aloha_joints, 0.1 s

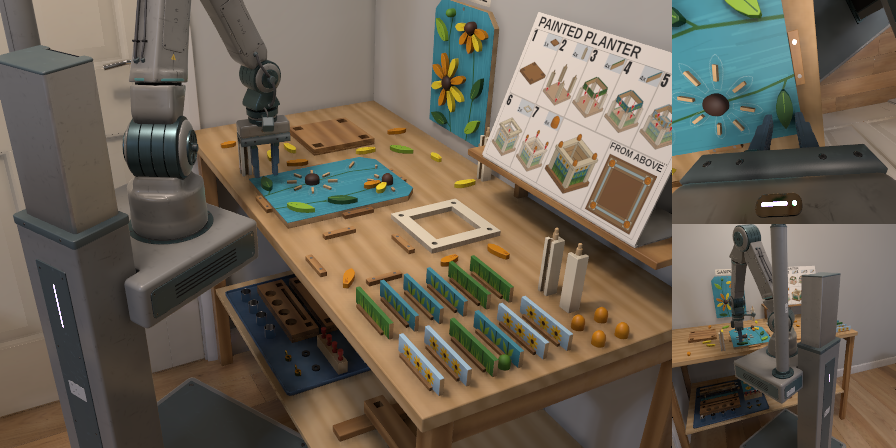R joints -32 17 -30 141 20 25 111, 372 22 50, 1 0 -100, -81 59 0, 32. Torso joints 470. Base. Camera -777 -992 739, 72 51 -48, 58 -82 -1
[-0.550, 0.296, -0.525, 2.462, 0.352, 0.441, 1.929, 0.29, 0.470, 0.000, 0.000, 0.000]

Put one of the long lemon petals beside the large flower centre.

[-0.603, 0.296, -0.552, 2.346, 0.295, 0.557, 1.989, 0.29, 0.470, 0.000, 0.000, 0.000]
